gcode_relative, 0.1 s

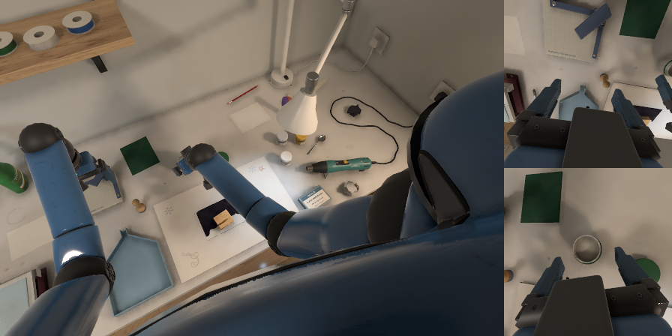R 626 -61 58, 55 16 -82, 28 -96 0, 94. L 602 211 176, 0 0 -100, 0 -100 0, 94. Camera 88 -31 879, 44 -23 -87, -47 -88 0

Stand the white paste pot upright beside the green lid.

T1 G91 G1 X6.1 Y2.0 Z-9.2
